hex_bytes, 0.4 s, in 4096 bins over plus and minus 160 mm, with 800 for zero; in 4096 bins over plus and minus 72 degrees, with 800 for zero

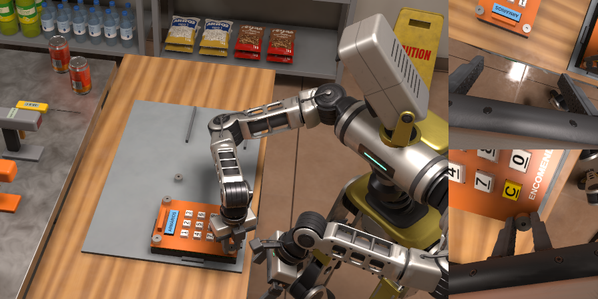R 64 1405 1059, 0 100 0, 92 0 40, 23. L 117 1237 838, -43 90 1, 3 0 100, 110. Base. Camera 1472, 2 70 71, 100 -3 0

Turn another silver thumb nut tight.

7FF7FF8008037FD430A83800800800800800800000800800800
